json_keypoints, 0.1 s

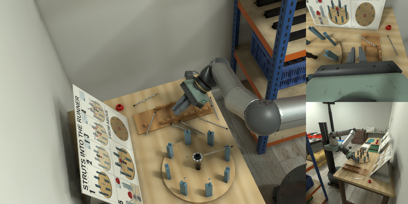R 581 -293 99, 79 11 -61, 13 -99 0, 11. Base. Camera 782 581 1313, -8 -61 -79, -96 27 -11
{"arm": {"points": [486.8, -306.2, 171.6, 579.2, -278.0, 98.8, 583.3, -308.8, 98.7]}, "base": [0.0, 0.0, 0.000]}

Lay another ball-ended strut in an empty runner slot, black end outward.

{"arm": {"points": [500.9, -358.1, 157.3, 593.2, -327.4, 85.3, 598.1, -358.1, 85.2]}, "base": [0.0, 0.1, 0.000]}
